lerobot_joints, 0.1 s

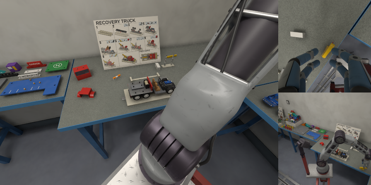R joints 95 23 106 11 49 77, 301 -530 896, 14 -5 -99, -99 -1 -14, 33, tips 18 -23 147, 18 26 147, -18 21 147, -18 -21 147. Torso joints 300. Base. Camera 299 134 1271, 48 -48 -73, -71 -70 0
{"j1.pos": 95.3, "j2.pos": 23.4, "j3.pos": 106.4, "j4.pos": 11.4, "j5.pos": 48.9, "j6.pos": 77.1, "grip.pos": 26, "thumb_x.pos": 18.4, "thumb_y.pos": -23.5, "thumb_z.pos": 146.9, "index_x.pos": 18.4, "index_y.pos": 25.8, "index_z.pos": 146.6, "middle_x.pos": -18.4, "middle_y.pos": 20.9, "middle_z.pos": 146.8, "ring_x.pos": -18.4, "ring_y.pos": -21.2, "ring_z.pos": 146.6, "t1.pos": 299.7, "forward.pos": 0.0, "left.pos": 0.0, "turn_left.pos": 0.0}

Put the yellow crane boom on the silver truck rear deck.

{"j1.pos": 91.9, "j2.pos": 24.4, "j3.pos": 104.1, "j4.pos": 3.1, "j5.pos": 50.9, "j6.pos": 97.9, "grip.pos": 22, "thumb_x.pos": 18.4, "thumb_y.pos": -21.0, "thumb_z.pos": 146.4, "index_x.pos": 18.4, "index_y.pos": 22.6, "index_z.pos": 146.1, "middle_x.pos": -18.4, "middle_y.pos": 19.3, "middle_z.pos": 146.3, "ring_x.pos": -18.4, "ring_y.pos": -19.6, "ring_z.pos": 146.1, "t1.pos": 299.7, "forward.pos": 0.1, "left.pos": 0.2, "turn_left.pos": 0.0}
